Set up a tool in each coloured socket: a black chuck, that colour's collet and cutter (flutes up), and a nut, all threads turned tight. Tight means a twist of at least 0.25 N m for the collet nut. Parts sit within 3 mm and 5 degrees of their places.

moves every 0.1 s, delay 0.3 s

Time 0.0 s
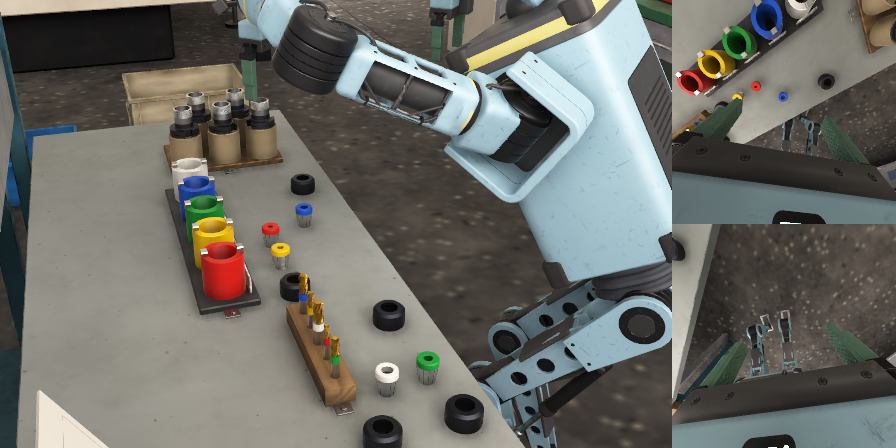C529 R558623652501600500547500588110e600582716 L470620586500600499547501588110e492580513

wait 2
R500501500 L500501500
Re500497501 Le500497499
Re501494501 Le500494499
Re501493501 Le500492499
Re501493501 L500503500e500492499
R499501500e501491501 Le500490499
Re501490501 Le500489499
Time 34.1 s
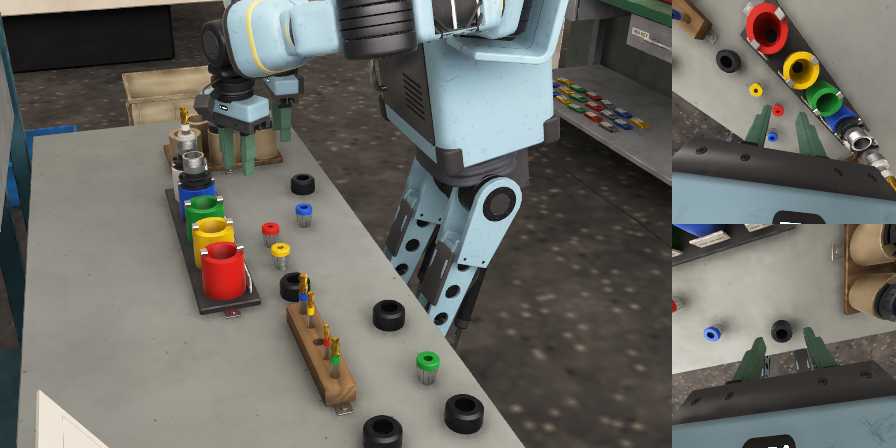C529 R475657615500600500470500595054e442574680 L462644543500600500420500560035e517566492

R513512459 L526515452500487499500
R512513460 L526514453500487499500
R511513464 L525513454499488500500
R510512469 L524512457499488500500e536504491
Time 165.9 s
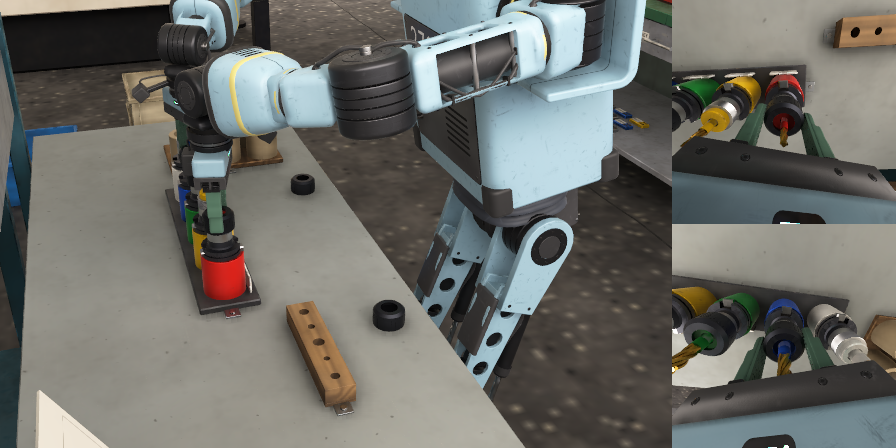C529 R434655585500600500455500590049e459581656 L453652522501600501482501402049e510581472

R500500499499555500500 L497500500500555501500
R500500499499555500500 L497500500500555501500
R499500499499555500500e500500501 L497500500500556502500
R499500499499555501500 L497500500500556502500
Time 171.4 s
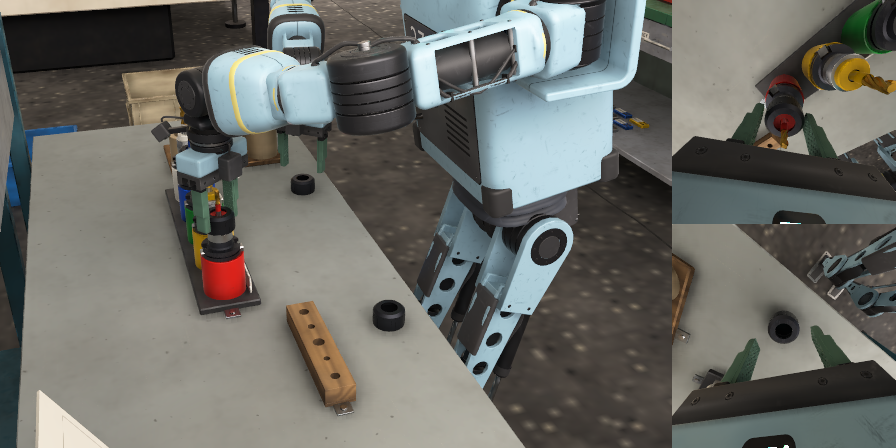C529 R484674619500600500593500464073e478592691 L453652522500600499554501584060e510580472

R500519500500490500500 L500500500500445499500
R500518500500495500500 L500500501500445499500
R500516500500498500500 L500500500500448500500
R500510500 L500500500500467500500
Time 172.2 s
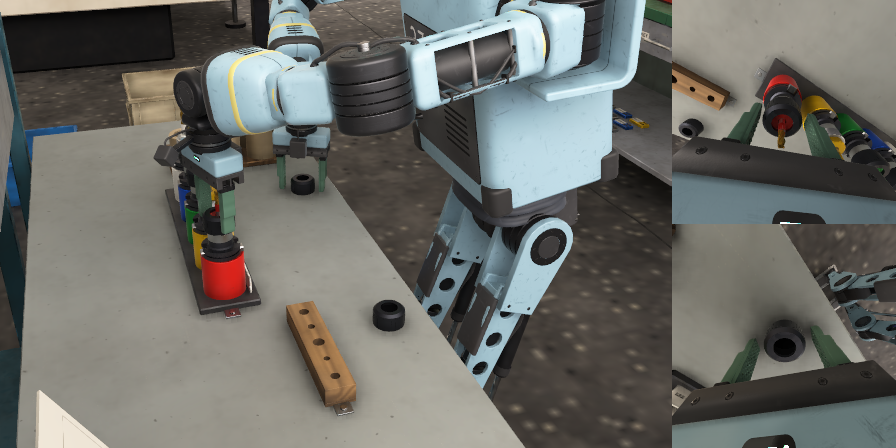C529 R483686619500600500599500485073e477596688 L453652522500600500439500579060e510580472

hold
L499500501
hold
hold
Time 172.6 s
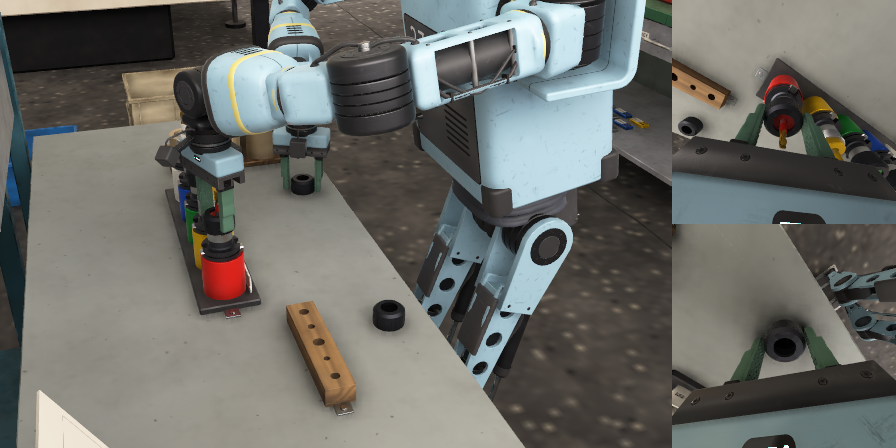C529 R484686619500600500599500485050e477596688 L453652521501600500439501579050e510580472

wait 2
R499493500 L499500501500518501500
R499484500500498500500e499489503 L499500501500536501500
R497471499500494500500e498482505 L499500501501543500500
R494460498500490500500e499478507 L499500501501541500500
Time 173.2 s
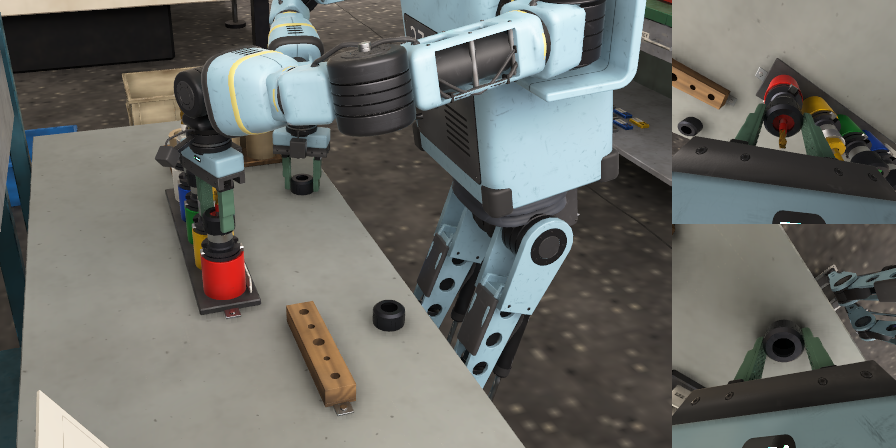C529 R483685619500600500599500485050e477596688 L453652521500600500447501585049e510580472

R487455497500488500500e499476506 L500500500500531500500
R480453496500487500500e499475505 L500500500500519501500
R475456494500486500500e497476500 L500500500501509501500
R470459493501486500500 L500500499500503500500
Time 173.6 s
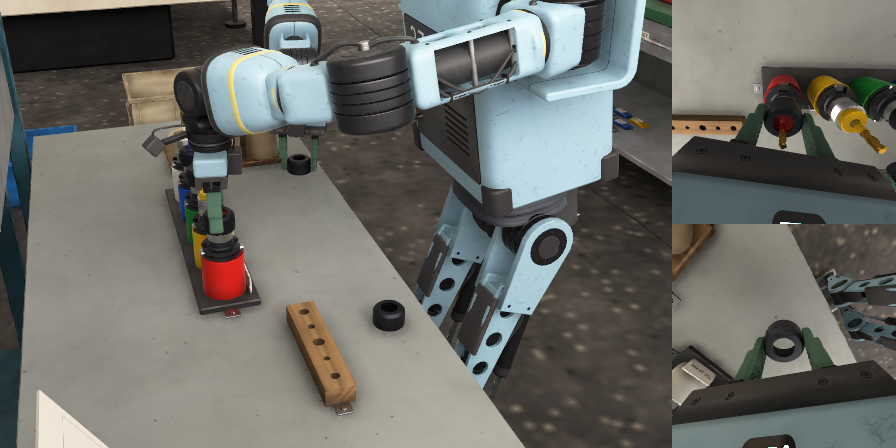C529 R480669618500600500600500498050e477587691 L453652522500600500501500600049e510580472

R465463492501486500500
R462466491500486499500
R460469490500487500500
R458470490500487500500
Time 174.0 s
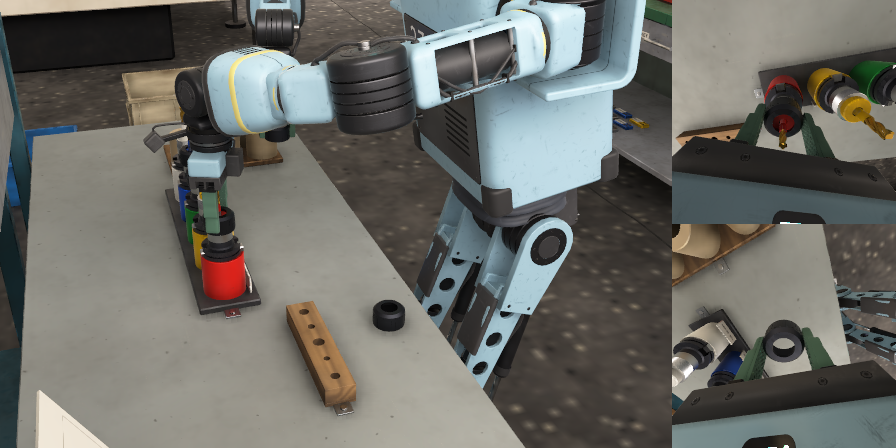C529 R467651615500600500598500518050e475577690 L453652522500600500509500600049e510580472

R458471490500486500500
R458473490500486501500e489486483
R460477491500488501500e490487482
R464481492500490500500
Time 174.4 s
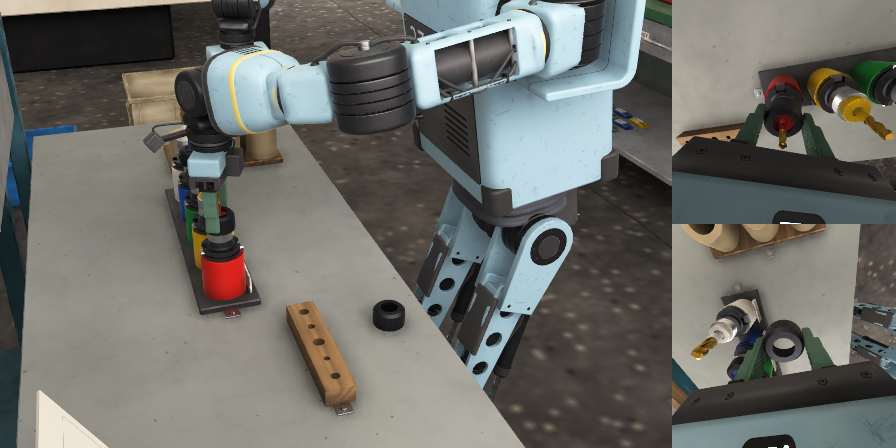C529 R449638611501600500593500538050e471572685 L453652522500600500509500600049e510580472

R470487493500491500500
R476495495501493500500
R482500496500495501500
R488504497500496501500
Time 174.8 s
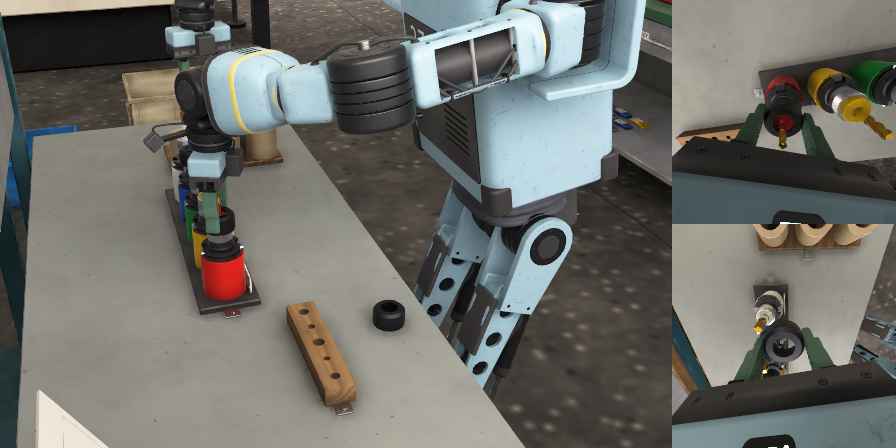C529 R434630607501600500585500552050e467568677 L453652522500600500509500600049e510580472

R493506498500497500500
R497506499500498500500
hold
hold
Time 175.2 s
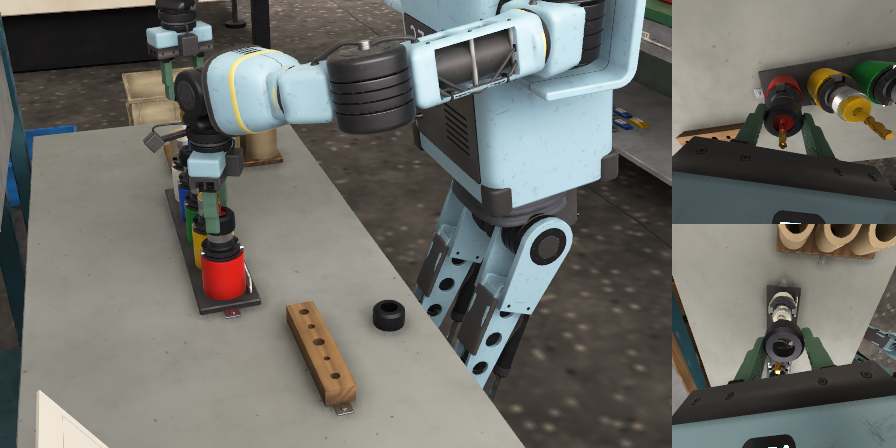C529 R428631606500600500581500558050e465569673 L453652522500600500509500600049e510580472

hold
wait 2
R499505499 L500500499500500500511
R499512498 L500500499500496500500
R499524499 L500500500501477500500
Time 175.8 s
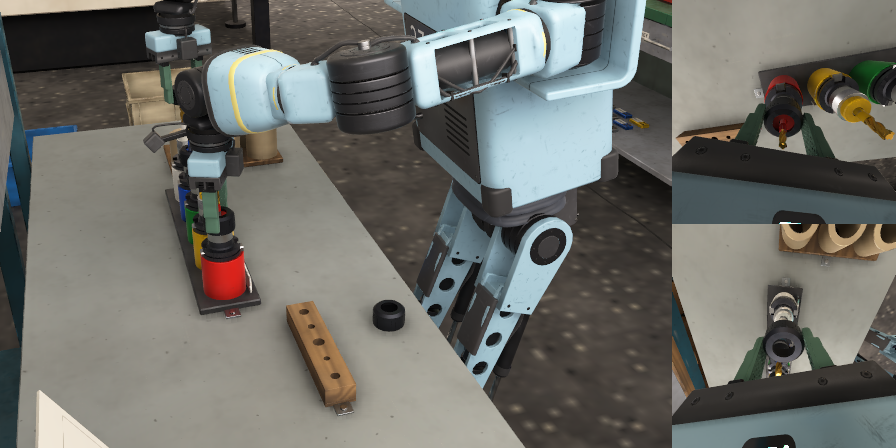C529 R428632606500600500581500559050e465569673 L453652522500600500509500600049e510580472

R499532500 L500500501501456500500
R500533500 L500500501500446500500e499498500
R500529499 L500500500500445499500
R500522500 L500500500500445499500
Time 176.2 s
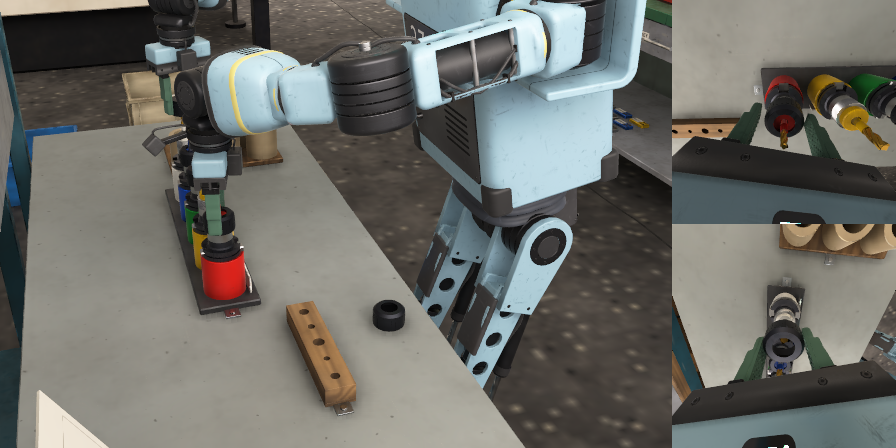C529 R427642606500600500581500559050e465574672 L453653521500600500476500597060e511580472

R500515500e499503498 L500500500500448500480
R500510500 L500500500500467500500
R499508499 L500500500500488500500
R499505499
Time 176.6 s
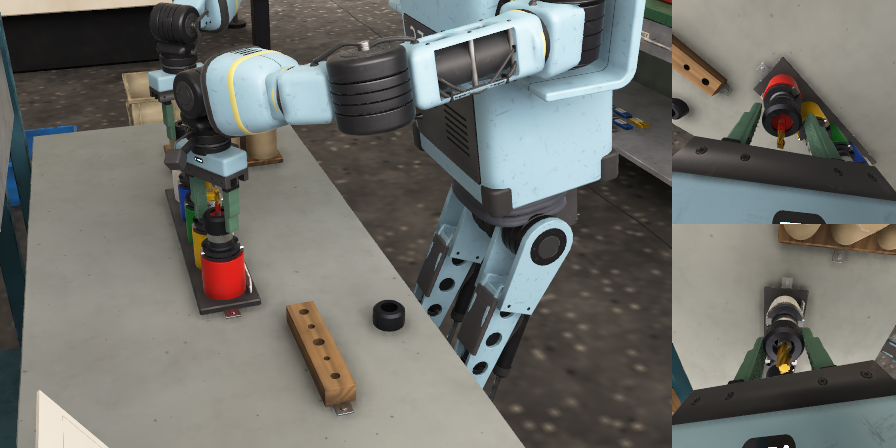C529 R427652606500600500581499558050e464577671 L453652522500600500413500550055e510580472

hold
hold
hold
hold
R499501499499522500500 L498500501500520500500
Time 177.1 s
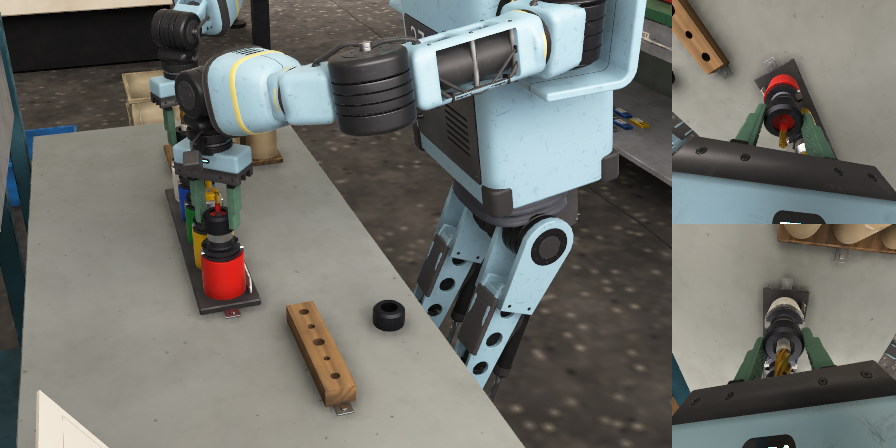C529 R427654606500600500581500559049e464578671 L453652521500600500408500540049e510580472

R499501499499544500500 L498500501500540500500
R499502499499552500500 L498500501500547501500
R499502499499553500500 L499500501500548501500
R499502499499554500500e500500499 L499500501500549500500
R499502499499554500500 L499500501500546500500
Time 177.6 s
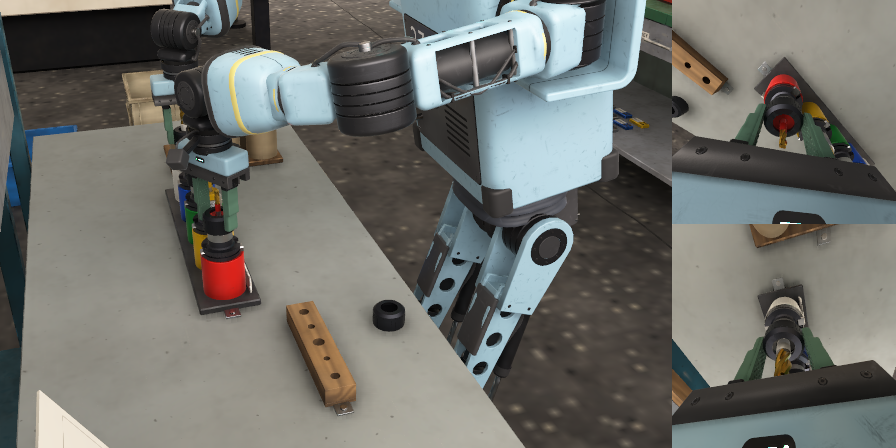C529 R427654606500600501599500512049e464579671 L453652521500600500435500576049e510580471

R499502499499554500500 L499500500500534500500
R499501499499550500500 L499500500500521500500
R499501499499532500500 L500500500500510500500
hold
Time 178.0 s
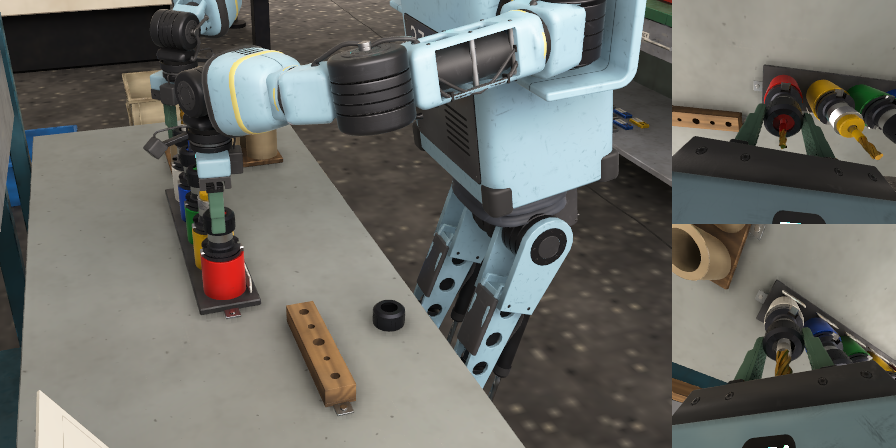C529 R427654606500600500578500438049e464579671 L453652522500600500491500600050e510580472

hold
hold
R499501499499522500500 L500500500500501500523
R499501499499545500500e500499500
